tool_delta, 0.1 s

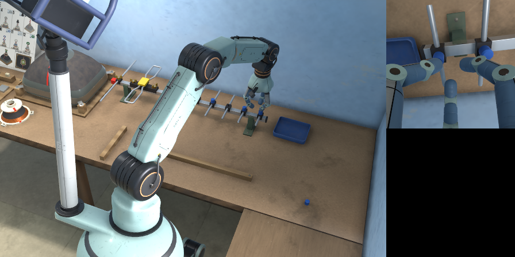R 258 1075 1305, 1 100 1, -52 -1 86, 27, tips 0 -21 145, 19 11 146, -19 11 146. Base. Camera 1915, 0 68 74, 100 0 0

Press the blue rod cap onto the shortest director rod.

R499502520499501500501t500499501i501500500m500500500 B500500500
